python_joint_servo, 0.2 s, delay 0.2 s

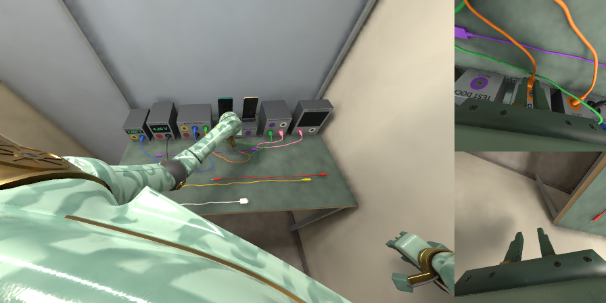R joints -13 33 8 130 58 -114 78, 341 -393 144, 36 -19 -91, 46 89 0, 30. L joints 31 8 -17 69 25 -90 72, 568 258 48, 37 20 -91, -50 86 -1, 12. Torso joints 429. Base. Head 27 54. Camera 103 33 656, 52 26 -81, 45 -89 0
right.servo_j([-0.232, 0.579, 0.138, 2.275, 1.005, -1.983, 1.361])
right.gripper.move(0.030)
left.servo_j([0.537, 0.139, -0.305, 1.209, 0.431, -1.570, 1.251])
left.gripper.move(0.012)
torso.move(0.429)
base.move(0.000, 0.000, 0.000)
head.move(0.471, 0.951)

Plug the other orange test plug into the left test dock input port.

left.servo_j([0.520, 0.155, -0.309, 1.230, 0.398, -1.549, 1.267])
left.gripper.move(0.000)
head.move(0.469, 0.950)
